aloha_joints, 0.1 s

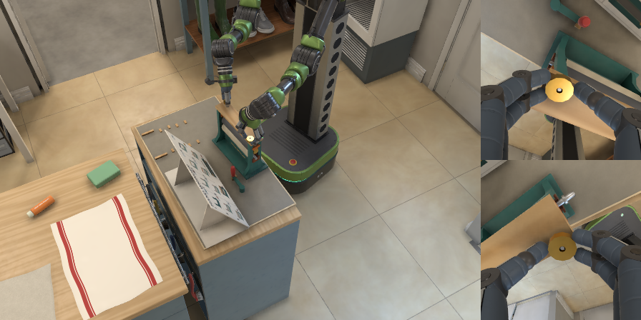R joints -30 35 77 15 -75 157, 630 122 1106, 0 0 -100, -59 -80 1, 25, tips 0 -22 144, 12 20 145, -12 21 146. L joints 17 45 60 41 -103 97, 706 341 1106, 0 0 -100, 24 -97 0, 25, tips 0 22 144, 12 -19 146, -12 -21 146. Torso joints 780. Base. Camera 1569 1249 2571, -41 -46 -79, -73 68 -2
[0.302, 0.783, 1.042, 0.721, -1.799, 1.685, 0.20, 0.000, 0.022, 0.144, 0.012, -0.019, 0.146, -0.012, -0.021, 0.146, -0.516, 0.616, 1.341, 0.270, -1.313, 2.740, 0.20, 0.000, -0.022, 0.144, 0.012, 0.020, 0.145, -0.012, 0.021, 0.146, 0.780, 0.000, 0.000, 0.000]

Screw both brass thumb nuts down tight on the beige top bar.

[0.293, 0.687, 1.218, 0.642, -1.595, 2.062, 0.20, 0.000, 0.022, 0.145, 0.012, -0.018, 0.146, -0.012, -0.021, 0.146, -0.475, 0.667, 1.250, 0.527, -1.450, 2.309, 0.19, 0.000, -0.021, 0.145, 0.012, 0.021, 0.146, -0.012, 0.020, 0.146, 0.780, 0.000, 0.000, 0.000]
